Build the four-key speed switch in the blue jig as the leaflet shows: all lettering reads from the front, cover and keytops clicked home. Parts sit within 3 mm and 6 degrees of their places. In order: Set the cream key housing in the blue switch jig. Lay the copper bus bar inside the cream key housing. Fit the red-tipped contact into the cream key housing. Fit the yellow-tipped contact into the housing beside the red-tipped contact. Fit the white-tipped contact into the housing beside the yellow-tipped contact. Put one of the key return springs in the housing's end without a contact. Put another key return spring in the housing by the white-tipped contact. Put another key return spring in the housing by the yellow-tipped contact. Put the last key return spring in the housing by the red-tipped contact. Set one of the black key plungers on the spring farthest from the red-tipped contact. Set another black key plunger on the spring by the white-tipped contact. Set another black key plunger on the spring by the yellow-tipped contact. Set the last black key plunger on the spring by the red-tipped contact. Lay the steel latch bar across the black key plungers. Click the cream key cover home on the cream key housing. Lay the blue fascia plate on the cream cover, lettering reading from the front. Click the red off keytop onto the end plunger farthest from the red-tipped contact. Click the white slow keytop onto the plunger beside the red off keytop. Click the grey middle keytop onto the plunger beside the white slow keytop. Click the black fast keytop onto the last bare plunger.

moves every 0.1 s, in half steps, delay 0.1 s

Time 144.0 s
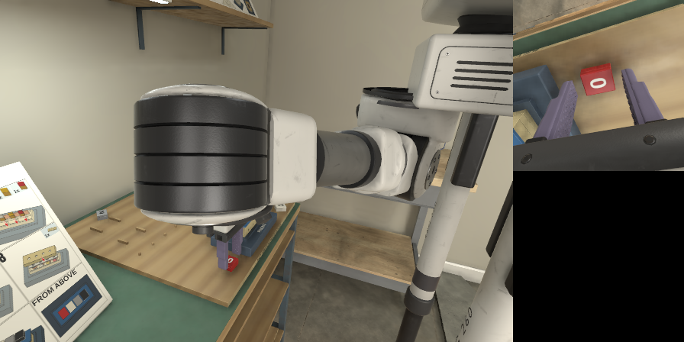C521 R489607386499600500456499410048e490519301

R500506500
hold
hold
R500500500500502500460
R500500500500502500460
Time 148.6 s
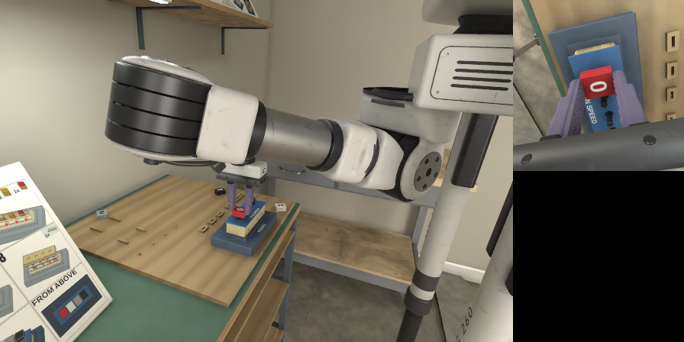C521 R493589411499600500407499537031e476514324

R500530500
R502532499
R502528499
R500516500
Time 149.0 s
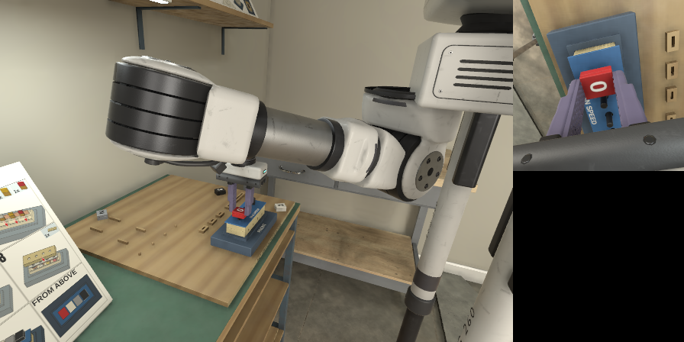C521 R493589411498600500407498537031e476514325

R500504500
R500500500
hold
hold
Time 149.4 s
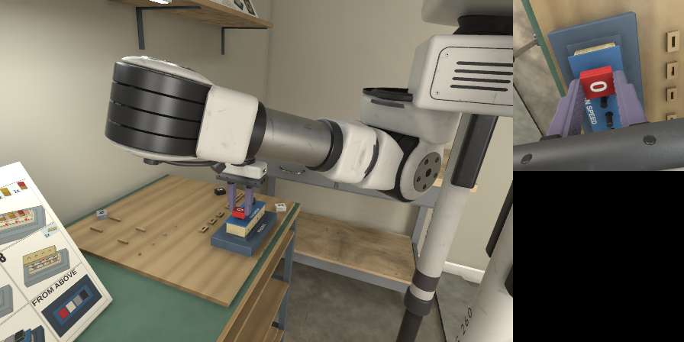C521 R493589411499600500407499537031e476514324

R500502500500500500510
hold
hold
hold
hold
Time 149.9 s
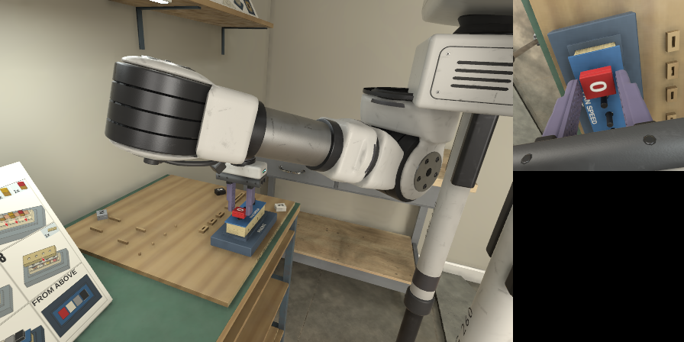C521 R493589411499600500407499537041e476514324

hold
R501484502
R508472509500498500500
R524472532500492500500
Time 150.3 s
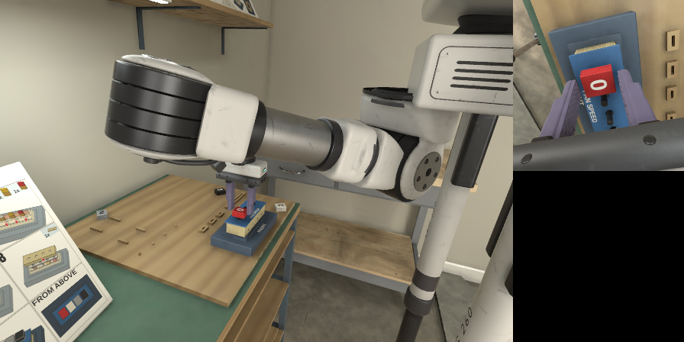C521 R493587411499600500407499537041e476513325

R543484558500486500507
R555496579500478500500
R560506585500472500500
R561510587500468500500e479498623
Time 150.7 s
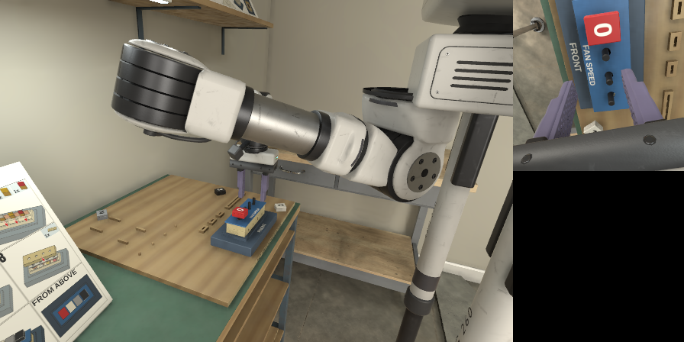C521 R503585426499600500403499524048e471510344

R560510588500466500500
R559512588500466500500
R558516587501466502500
R554530582503466500500
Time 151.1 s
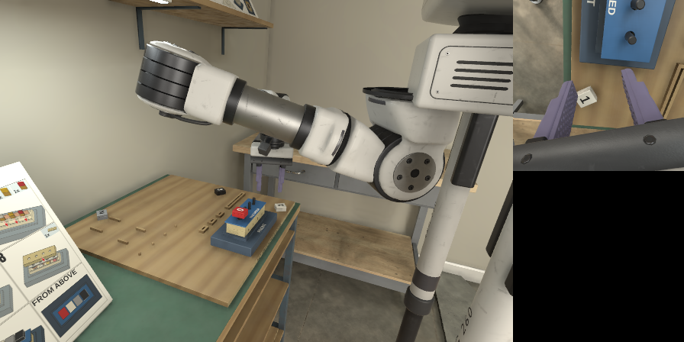C521 R515588444499600500400499500048e470510369

R550546573503468500500
R535558552502478499500
R521558529500486500500
R507546512
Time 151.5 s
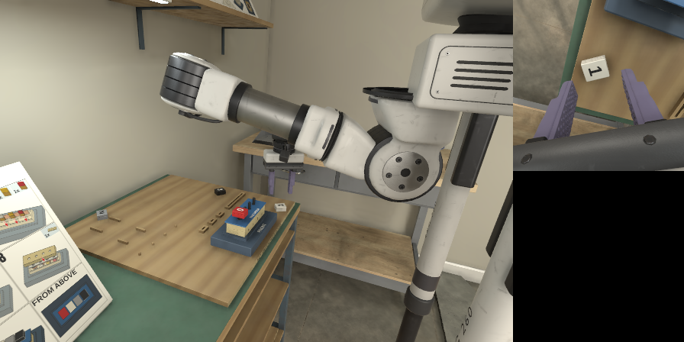C521 R522596455499600500401499484048e472513383

R503530503
R500516500
R500508500
R500504500
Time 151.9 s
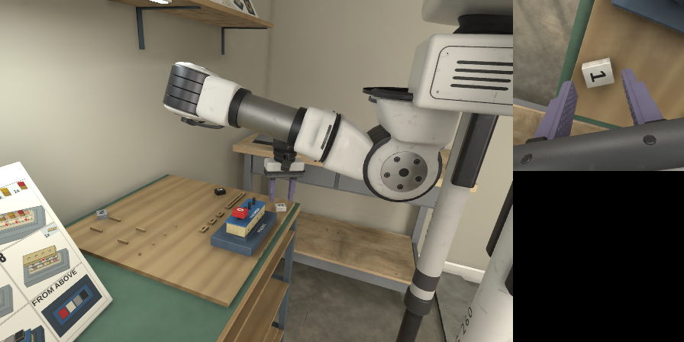C521 R523602456499600500402499482048e472517387

hold
hold
hold
R499506498
R499512498
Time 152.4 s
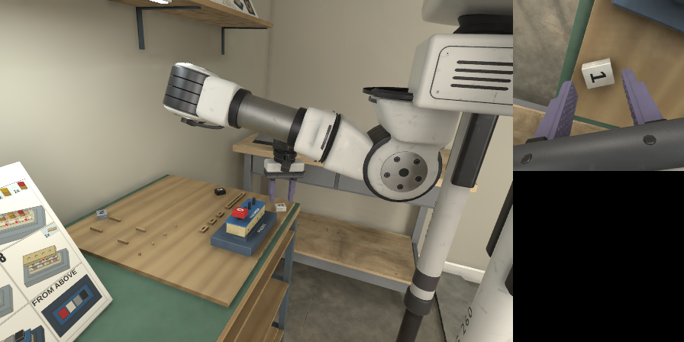C521 R523602456499600500402499482048e472517387

R500520497
R500522500
R500518500
R500510500
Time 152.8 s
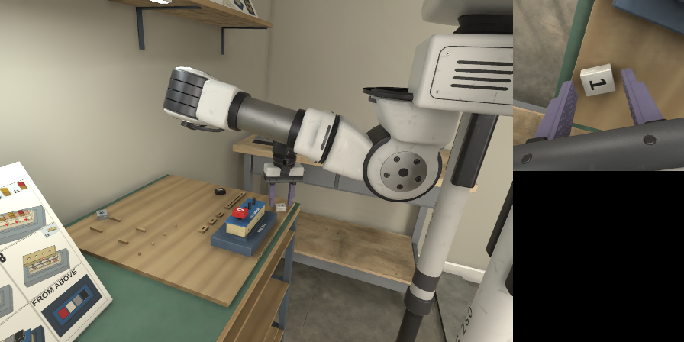C521 R523607456499600500402499482048e472519388

R500504500
hold
R500502500500500500460
R500502500500500500460
R500502500500500500460
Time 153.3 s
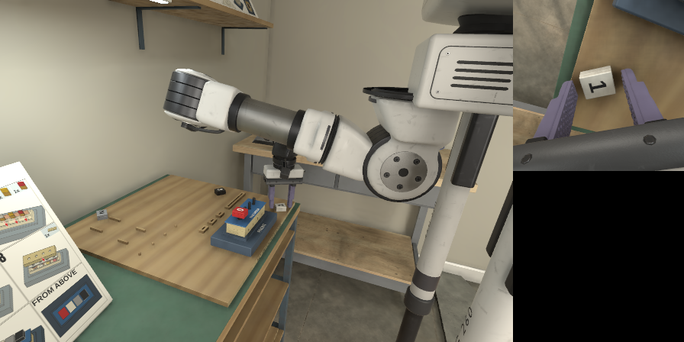C521 R523607456499600500402499482048e472520388

hold
R500500500500500500461
hold
hold
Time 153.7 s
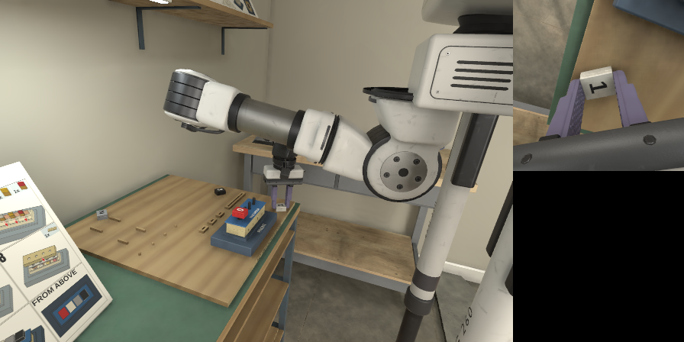C521 R523608456499600500402499482031e472520388

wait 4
R499480498
R496458495500504500500
R489430483500512500500
R478416467500522500500
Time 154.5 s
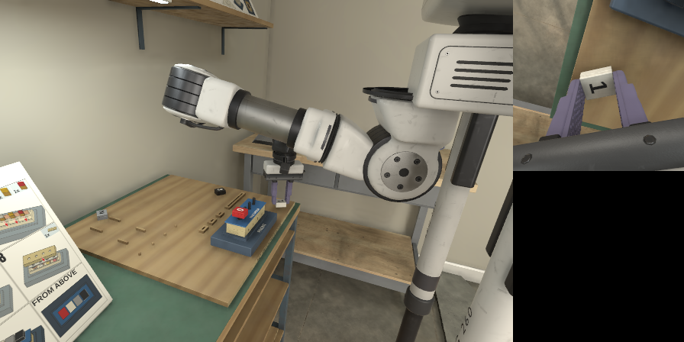C521 R522600454499600501401499486031e472515385

R463416445500530500500
R449428428499536498500
R440444417499536498500
R436456410499536498500e497496368
